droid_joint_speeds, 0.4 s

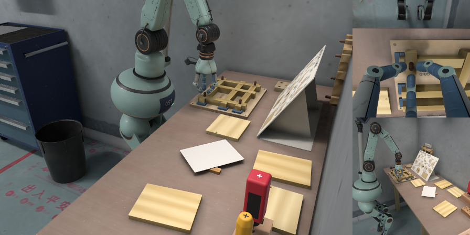R joints 10 4 139 5 32 -75, 270 -43 75, -5 3 -100, 50 87 0, 20, tips 0 -18 146, 16 9 145, -16 9 146. Torso joints 260. Base. Camera 774 -1178 620, -44 76 -48, 87 49 -2

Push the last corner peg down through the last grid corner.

[0.01, -0.49, -0.09, -0.06, 0.58, 0.06, 0.58, 0.000, -0.024, 0.001, 0.016, 0.009, 0.001, -0.016, 0.010, 0.001, 0.000, 0.000, 0.000, 0.000]
